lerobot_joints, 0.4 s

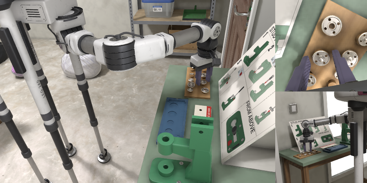R joints 40 100 -94 97 -80 84 -76, 765 74 31, 0 1 -100, -75 -66 0, 39. Torso joints 561. Camera 776 -755 596, -27 75 -60, 95 29 -8
{"j1.pos": 40.5, "j2.pos": 100.2, "j3.pos": -94.4, "j4.pos": 96.8, "j5.pos": -80.1, "j6.pos": 84.2, "j7.pos": -76.2, "grip.pos": 36, "t1.pos": 560.8}

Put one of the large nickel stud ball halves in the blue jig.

{"j1.pos": 40.5, "j2.pos": 100.3, "j3.pos": -94.4, "j4.pos": 96.8, "j5.pos": -80.1, "j6.pos": 84.2, "j7.pos": -76.1, "grip.pos": 23, "t1.pos": 560.8}
